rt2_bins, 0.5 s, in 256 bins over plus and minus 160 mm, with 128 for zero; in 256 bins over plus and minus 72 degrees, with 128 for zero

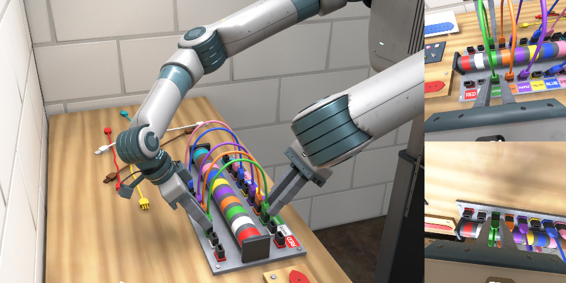R 567 -98 56, -52 8 -85, -15 -99 0, 23. L 402 -73 56, 64 -10 -76, -15 -99 0, 23. Base. Camera 918 683 710, -38 -80 -46, -90 43 -1

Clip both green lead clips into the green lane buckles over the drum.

0 129 128 134 128 128 128 255 129 128 133 128 128 128 255 128 128 128
